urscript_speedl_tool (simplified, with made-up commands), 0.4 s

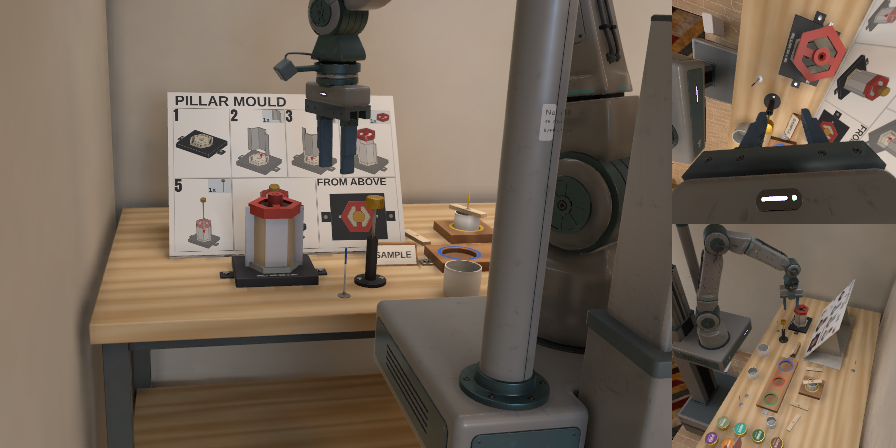R 9 226 1120, 3 100 1, -56 1 83, 49. Base. Camera 1239, 1 28 96, 100 -4 0

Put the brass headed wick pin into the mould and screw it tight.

speedl(in_tool([-0.094, -0.087, 0.023, -0.04, 0.06, -0.55]), a=5)
rq_move(134)
set_base([0.000, 0.000, 0.000])
